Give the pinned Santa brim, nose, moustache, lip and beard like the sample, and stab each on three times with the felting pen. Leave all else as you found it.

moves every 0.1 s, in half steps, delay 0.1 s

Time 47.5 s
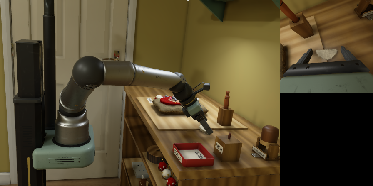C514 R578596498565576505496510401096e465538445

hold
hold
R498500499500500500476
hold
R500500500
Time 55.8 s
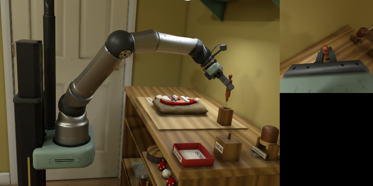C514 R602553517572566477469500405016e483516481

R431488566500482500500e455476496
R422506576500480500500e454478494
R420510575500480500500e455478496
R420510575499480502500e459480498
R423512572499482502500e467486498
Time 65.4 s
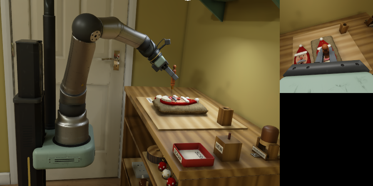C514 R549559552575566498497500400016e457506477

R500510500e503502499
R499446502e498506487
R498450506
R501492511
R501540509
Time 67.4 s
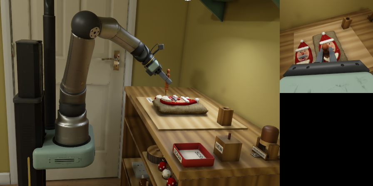C514 R543567556575566498497501400016e455504481

R494442479e494516465
R490476465e490520459
R492506472e492514472
R495524488e496504492
R499550497e502496507
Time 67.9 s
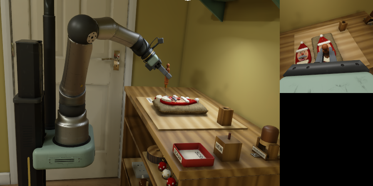C514 R542559551575566499497501400016e454508473

R501560498e504494514
R500504500e499500502
R503442499e498508487
R513442485
R523478474
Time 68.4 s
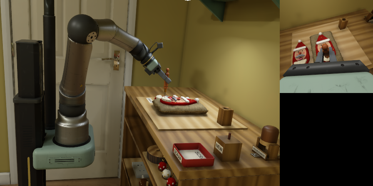C514 R542560550575566498497501400016e454508473

R520506477
R509524490
R503548499e505498506
R499558497e508496509
R498504499e501500498
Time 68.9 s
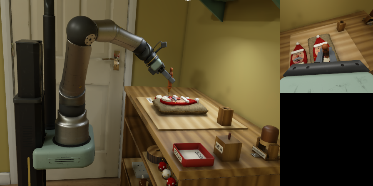C514 R545563546575566498497501400016e454509472

R499442502e497504491
R500444500
R500478500
R500496500
hold
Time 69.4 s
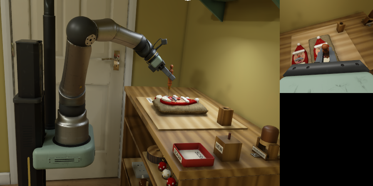C514 R545558546575566498497501400016e454509471

R503496499
R510480495500502500500
R525464487500504500500
R553472473500508500500e512498510
R578486458500512500500e524496518
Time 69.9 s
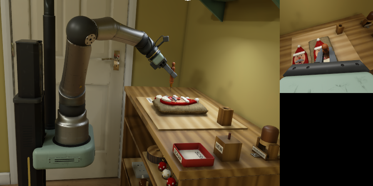C514 R549553544575566497495501400016e455509472

R590494453499512497500e528494524
R591496451499512497500e532496525
R591496451500514500500e541500523
R593496452500514500500e548506519
R591496451499514497500e553512517
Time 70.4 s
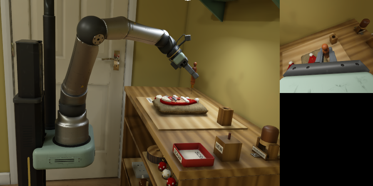C514 R571551532574566488484500401016e462508477

R591496451501514498500
R591496451501514498500
R588500452501512498500
R573510460498510499500
R555524471498508499500
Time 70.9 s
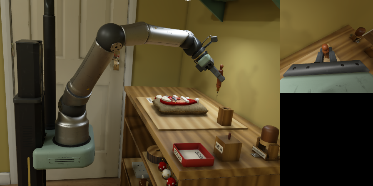C514 R598551518572566478471501404016e482515481

R531540487
R513552493501502498500
R503556499
R499558502
R497558501
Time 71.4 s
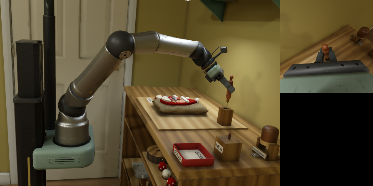C514 R604563515572565476468500405016e486519480

R500556500
R500546500
R500532500
R498518499
R500508500499500502524
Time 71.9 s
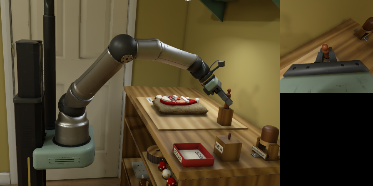C514 R604575515572565476468500405016e488521479

R500502500
hold
hold
hold
hold
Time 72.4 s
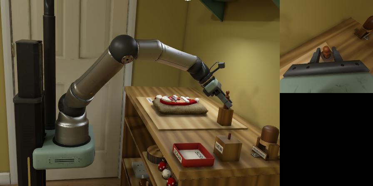C514 R604576515571566476468500405040e489522479

R479496506
R458490514
R439476521
R431466525500500500540e445462502
R432454523502500501540
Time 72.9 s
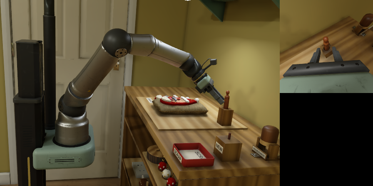C514 R592571519572565476468500405051e479515479

R444448518500500500540
R455452515500500500530
R464460514
R475472507
R484482505
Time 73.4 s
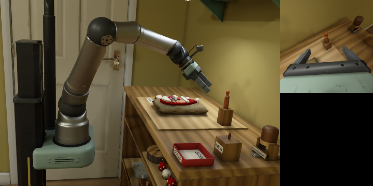C514 R580560523572565476468501405110e468508481

R493492502
hold
hold
R500500500
hold
